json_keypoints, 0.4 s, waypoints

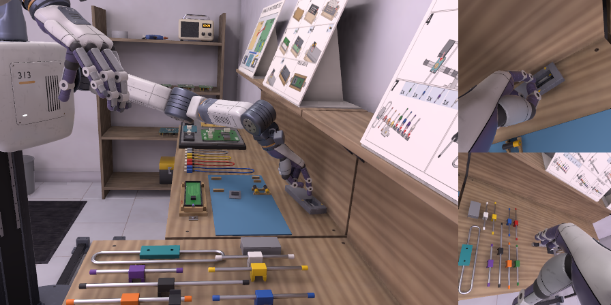R 542 -265 1115, 0 0 -100, 100 0 0, 96, tips 15 -12 123, 21 106 124, 4 106 125, -13 107 122, -28 104 102. L 764 212 826, -5 -5 -100, -78 -62 7, 0, tips 33 -78 94, 29 -110 121, 5 -41 64, -10 -37 59, -22 -37 54. Base. Camera 960 -731 1210, -35 89 -28, 92 38 5
{"right": {"points": [542.2, -265.4, 1234.7, 484.2, -265.4, 1114.7, 600.2, -265.3, 1114.7], "thumb": [14.9, -12.0, 123.1], "index": [21.1, 105.6, 124.2], "middle": [3.9, 106.3, 125.3], "ring": [-12.5, 106.7, 121.6], "little": [-28.1, 104.4, 102.2]}, "left": {"points": [769.8, 217.8, 946.0, 756.0, 206.1, 827.0, 771.7, 218.4, 825.6], "thumb": [32.6, -77.9, 94.2], "index": [28.8, -110.0, 121.4], "middle": [5.1, -40.6, 63.6], "ring": [-9.8, -37.2, 58.7], "little": [-21.9, -37.3, 54.2]}, "base": [0.0, 0.0, 0.000]}

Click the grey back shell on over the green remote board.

{"right": {"points": [542.3, -265.5, 1234.6, 484.3, -265.5, 1114.6, 600.3, -265.5, 1114.6]}, "left": {"points": [771.4, 217.3, 934.0, 757.7, 205.4, 815.0, 773.3, 217.9, 813.6], "thumb": [32.6, -78.0, 94.6], "middle": [5.1, -40.0, 64.0], "ring": [-9.7, -37.4, 58.5], "little": [-21.9, -37.0, 54.8]}}
